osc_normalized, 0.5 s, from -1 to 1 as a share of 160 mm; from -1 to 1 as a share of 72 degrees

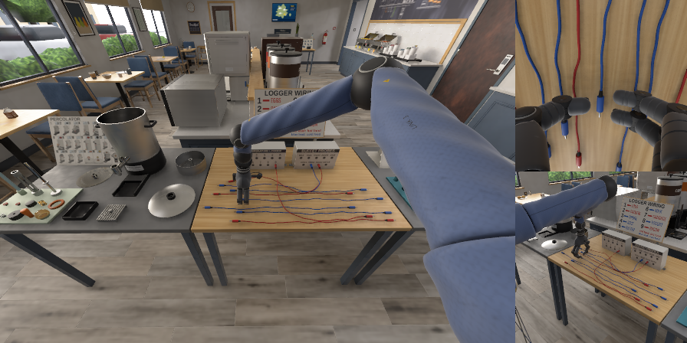R 760 69 27, 0 3 -100, -100 0 0, 29, tips 0 -26 158, 15 25 160, -15 25 160. Base. Camera 143 -3 711, 77 0 -64, 0 -100 0

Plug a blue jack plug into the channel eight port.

[0.002, -0.007, -0.117, 0.007, -0.006, 0.000, 0.74, 0.000, 0.001, 0.005, 0.000, -0.007, 0.004, 0.000, -0.001, 0.004, 0.000, 0.000, 0.000]
